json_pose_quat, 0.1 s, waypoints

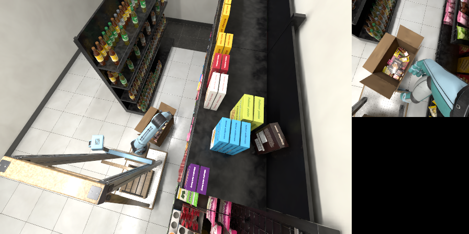R 627 -182 722, -47 42 -78, 81 -15 -57, 64, tips 15 7 124, 21 86 125, 4 86 125, -12 87 122, -28 89 109. Camera 46 -499 2352, 38 10 -92, 24 -97 -1
{"arm": {"position": [0.627, -0.182, 0.722], "rotation": [0.329, -0.756, -0.563, 0.066], "gripper": 0.064, "thumb": [0.015, 0.007, 0.124], "index": [0.021, 0.086, 0.125], "middle": [0.004, 0.086, 0.125], "ring": [-0.012, 0.087, 0.122], "little": [-0.028, 0.089, 0.109]}}

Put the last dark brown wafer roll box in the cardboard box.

{"arm": {"position": [0.626, -0.182, 0.761], "gripper": 0.065, "thumb": [0.015, 0.008, 0.124], "middle": [0.004, 0.087, 0.125]}}
